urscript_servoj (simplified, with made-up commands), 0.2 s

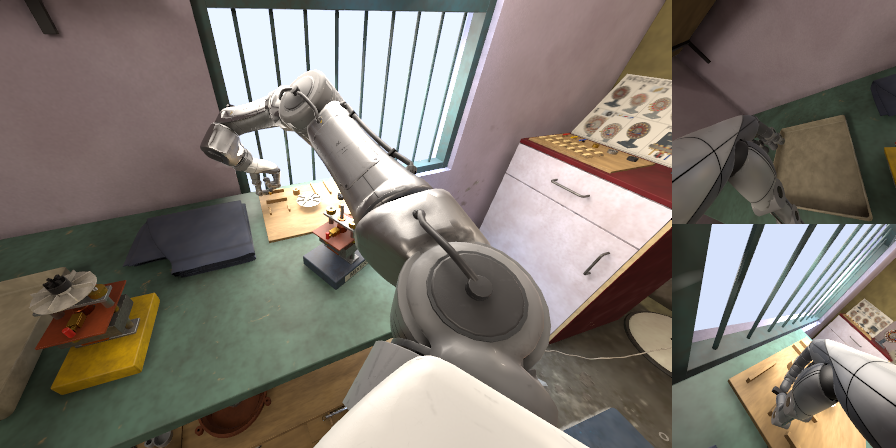R joints 95 55 -120 47 -89 83 -70, 718 -526 46, 0 -4 -100, -20 -98 4, 0, tips 18 41 122, 19 60 123, 7 47 73, -11 44 64. L joints 78 58 -44 115 67 -100 66, 659 190 275, 0 0 -100, -100 0 0, 104, tips 9 10 133, 25 -112 135, 6 -113 135, -11 -113 131. Torso joints 626. Base. Head -54 38. Camera 108 -70 496, 46 -63 -63, -81 -59 0
right: servoj([1.6534, 0.9623, -2.0986, 0.8270, -1.5490, 1.4456, -1.2180])
right: rq_move(255)
right: set_thumb([0.018, 0.041, 0.122])
right: set_index([0.019, 0.060, 0.123])
right: set_middle([0.007, 0.047, 0.073])
right: set_ring([-0.011, 0.044, 0.064])
left: servoj([1.3545, 1.0039, -0.7621, 2.0103, 1.1661, -1.7367, 1.1545])
left: rq_move(0)
left: set_thumb([0.009, 0.010, 0.133])
left: set_index([0.025, -0.112, 0.135])
left: set_middle([0.006, -0.113, 0.135])
left: set_ring([-0.011, -0.113, 0.131])
set_torso([0.626])
set_base([0.000, 0.000, 0.0000])
set_head([-0.9385, 0.6719])

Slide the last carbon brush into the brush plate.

right: servoj([1.7592, 1.1069, -2.1538, 1.1293, -1.6190, 1.3646, -1.1967])
right: set_thumb([0.018, 0.045, 0.120])
right: set_index([0.020, 0.055, 0.121])
right: set_middle([0.007, 0.047, 0.070])
right: set_ring([-0.011, 0.045, 0.062])
left: servoj([1.3530, 1.0034, -0.7635, 2.0109, 1.1636, -1.7356, 1.1550])
set_torso([0.627])
